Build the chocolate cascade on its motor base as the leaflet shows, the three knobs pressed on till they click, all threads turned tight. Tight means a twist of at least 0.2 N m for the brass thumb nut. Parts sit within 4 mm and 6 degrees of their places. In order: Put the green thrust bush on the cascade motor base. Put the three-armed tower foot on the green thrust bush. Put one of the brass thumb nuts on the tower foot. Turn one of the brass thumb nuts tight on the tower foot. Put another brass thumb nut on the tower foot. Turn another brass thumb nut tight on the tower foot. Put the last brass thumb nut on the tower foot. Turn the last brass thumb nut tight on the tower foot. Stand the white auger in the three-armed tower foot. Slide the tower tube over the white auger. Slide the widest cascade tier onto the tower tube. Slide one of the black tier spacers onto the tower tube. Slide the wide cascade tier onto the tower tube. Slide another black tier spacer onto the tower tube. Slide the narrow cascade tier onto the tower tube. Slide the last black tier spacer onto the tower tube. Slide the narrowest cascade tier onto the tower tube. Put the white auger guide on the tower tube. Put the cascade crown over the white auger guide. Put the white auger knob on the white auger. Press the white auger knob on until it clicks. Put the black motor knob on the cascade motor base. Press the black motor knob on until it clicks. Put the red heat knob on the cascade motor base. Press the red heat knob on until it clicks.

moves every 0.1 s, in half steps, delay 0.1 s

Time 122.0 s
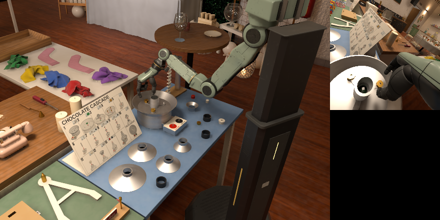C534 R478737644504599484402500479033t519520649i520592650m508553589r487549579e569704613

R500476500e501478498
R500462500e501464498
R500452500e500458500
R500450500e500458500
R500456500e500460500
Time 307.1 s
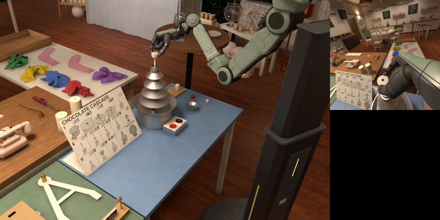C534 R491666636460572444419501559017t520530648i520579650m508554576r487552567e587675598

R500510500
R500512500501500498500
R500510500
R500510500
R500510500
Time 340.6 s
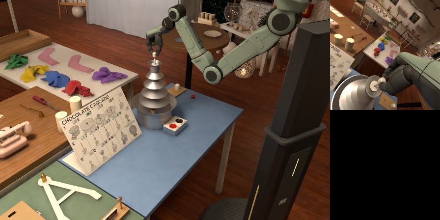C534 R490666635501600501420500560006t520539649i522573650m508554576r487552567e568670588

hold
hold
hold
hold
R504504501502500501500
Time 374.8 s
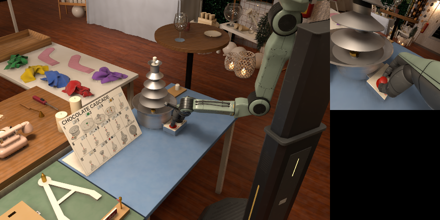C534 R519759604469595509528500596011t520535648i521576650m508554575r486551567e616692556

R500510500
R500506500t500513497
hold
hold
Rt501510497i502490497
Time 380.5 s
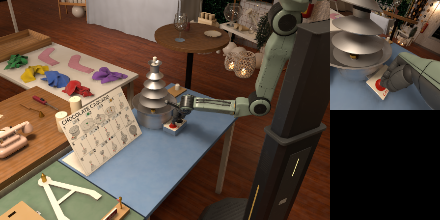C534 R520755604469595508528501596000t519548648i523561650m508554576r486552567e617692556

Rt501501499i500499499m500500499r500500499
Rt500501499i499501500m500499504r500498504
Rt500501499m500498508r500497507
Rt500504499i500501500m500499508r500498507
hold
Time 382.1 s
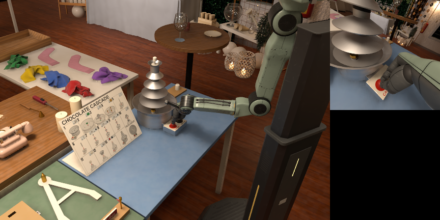C534 R520755604469595508528501596000t519544648i524560650m508552584r486550575e617692556

R511470488t500468501i497540502m500500505r500499505
R523468477t500469500m500500505
R536462464i498521497
R543452454t500493499i499509497
R549446449i499503498
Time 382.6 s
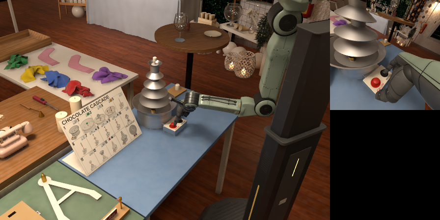C534 R526746598469595509528500596046t519511649i520600651m508552589r486549579e623692555

R550442447t501500500
R548444451
R541450458t500501500
R530460467t500501500
R521474476t500501500i500499500
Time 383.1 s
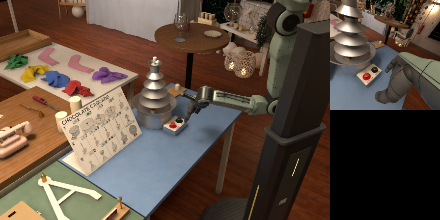C534 R539730584468594509528500596047t519510648i520602650m508552589r486549579e637691556

R512486486
hold
Rt500501500
hold
hold
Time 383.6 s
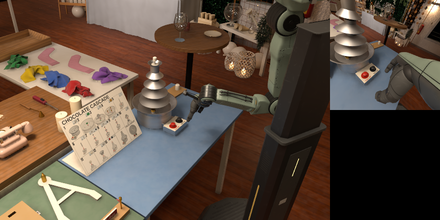C534 R540728582469595508528501596046t519511649i520601650m508552589r486549579e637691557

hold
hold
hold
hold
hold
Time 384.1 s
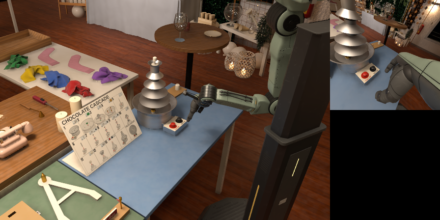C534 R540728582469595508528501596046t519511649i520601650m508552589r486549579e637691557

hold
hold
hold
hold
hold
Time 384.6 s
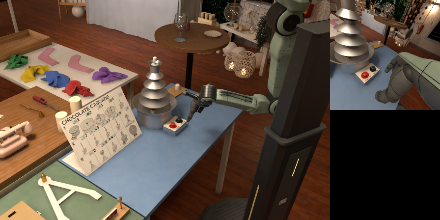C534 R540728582469595508528501596046t519511649i520601650m508552589r486549579e637691557

done
